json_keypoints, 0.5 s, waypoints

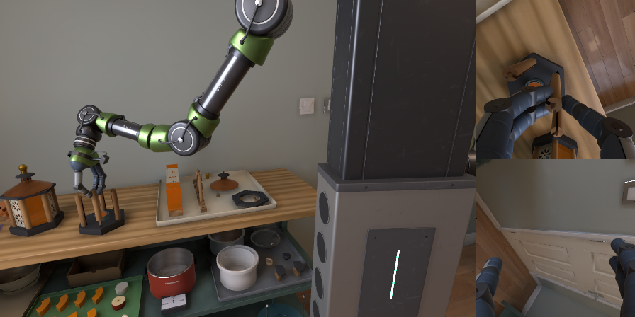R 476 -258 247, 84 -8 -54, 53 -5 84, 126, tips 0 -75 146, 12 74 147, -12 74 147. L 187 779 156, 4 -2 -100, -96 29 -4, 9, tips 0 14 145, 12 -12 146, -12 -12 146. Base. Camera -594 288 487, 96 1 -29, 0 -100 -3
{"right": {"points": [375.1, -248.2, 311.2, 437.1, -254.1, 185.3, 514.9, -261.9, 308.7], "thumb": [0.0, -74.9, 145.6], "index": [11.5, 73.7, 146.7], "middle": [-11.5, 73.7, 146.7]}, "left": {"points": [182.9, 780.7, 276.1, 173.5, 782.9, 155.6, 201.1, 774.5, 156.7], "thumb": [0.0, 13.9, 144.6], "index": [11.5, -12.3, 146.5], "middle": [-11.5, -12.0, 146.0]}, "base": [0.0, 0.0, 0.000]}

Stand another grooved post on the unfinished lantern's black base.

{"right": {"points": [375.1, -248.1, 311.3, 437.1, -253.9, 185.3, 514.9, -261.8, 308.8], "index": [11.5, 73.6, 146.8], "middle": [-11.5, 73.6, 146.8]}, "left": {"points": [180.3, 779.1, 272.3, 174.9, 780.1, 152.0, 194.0, 774.3, 152.7], "thumb": [0.0, 7.4, 142.1], "index": [11.5, -6.3, 144.3], "middle": [-11.5, -6.7, 144.0]}, "base": [0.1, 0.0, 0.000]}
